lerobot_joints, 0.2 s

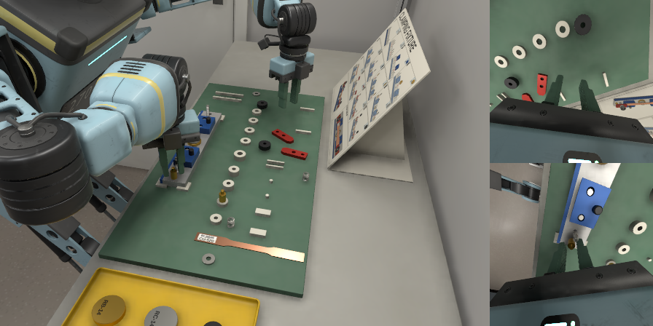R joints 129 43 -95 134 94 -87 -30, 364 -149 874, 0 0 -100, 86 51 0, 21. L joints 136 33 -105 91 -78 83 19, 563 171 894, 0 -1 -100, 59 80 0, 32. Torso joints 335. Base. Camera 633 -755 1385, -15 78 -61, 98 21 3
{"right_j1.pos": 129.4, "right_j2.pos": 42.7, "right_j3.pos": -94.6, "right_j4.pos": 134.0, "right_j5.pos": 94.2, "right_j6.pos": -86.7, "right_j7.pos": -29.6, "right_grip.pos": 19, "left_j1.pos": 136.2, "left_j2.pos": 32.8, "left_j3.pos": -104.7, "left_j4.pos": 90.6, "left_j5.pos": -78.0, "left_j6.pos": 82.5, "left_j7.pos": 19.0, "left_grip.pos": 29, "t1.pos": 335.0, "forward.pos": 0.0, "left.pos": 0.0, "turn_left.pos": 0.0}

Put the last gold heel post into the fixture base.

{"right_j1.pos": 132.5, "right_j2.pos": 42.6, "right_j3.pos": -93.2, "right_j4.pos": 133.3, "right_j5.pos": 98.4, "right_j6.pos": -87.8, "right_j7.pos": -30.2, "right_grip.pos": 19, "left_j1.pos": 136.2, "left_j2.pos": 32.8, "left_j3.pos": -105.0, "left_j4.pos": 90.6, "left_j5.pos": -77.9, "left_j6.pos": 82.3, "left_j7.pos": 19.0, "left_grip.pos": 29, "t1.pos": 335.8, "forward.pos": -0.1, "left.pos": 0.2, "turn_left.pos": 0.0}
